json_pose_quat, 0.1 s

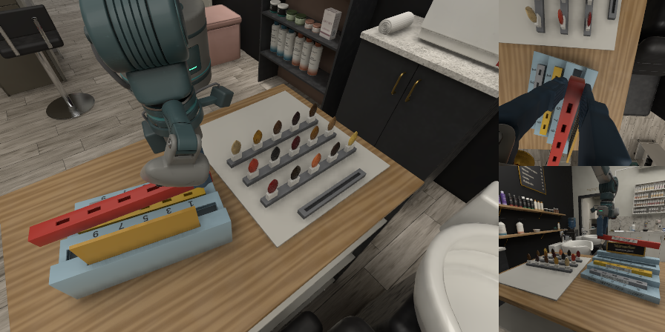R 691 -214 207, 1 10 -99, 97 -24 -1, 25. Base. Camera 954 -311 551, -52 40 -76, 59 80 2
{"arm": {"position": [0.691, -0.214, 0.207], "rotation": [0.037, -0.787, -0.615, -0.037], "gripper": 0.025}, "base": [0.000, 0.000, 0.000]}

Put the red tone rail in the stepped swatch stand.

{"arm": {"position": [0.692, -0.214, 0.159], "rotation": [0.028, -0.790, -0.611, -0.037], "gripper": 0.015}}
